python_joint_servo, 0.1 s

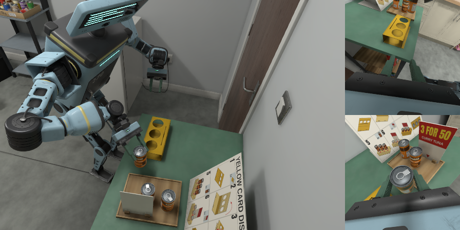R joints 133 66 -117 135 -150 82 101, 522 -345 959, 76 -31 -58, -38 -93 0, 53. L joints 48 44 -29 141 -112 64 -7, 385 80 937, 28 -80 -53, -94 -34 1, 40. Torso joints 394. Base. Camera 789 -795 1723, -22 67 -71, 92 39 8
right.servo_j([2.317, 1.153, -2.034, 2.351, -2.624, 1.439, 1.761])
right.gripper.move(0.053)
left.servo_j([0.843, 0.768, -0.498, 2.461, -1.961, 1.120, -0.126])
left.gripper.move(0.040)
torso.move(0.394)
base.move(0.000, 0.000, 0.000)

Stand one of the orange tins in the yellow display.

right.servo_j([2.287, 1.024, -1.998, 2.323, -2.550, 1.630, 1.919])
right.gripper.move(0.043)
left.servo_j([0.843, 0.769, -0.497, 2.462, -1.960, 1.120, -0.126])
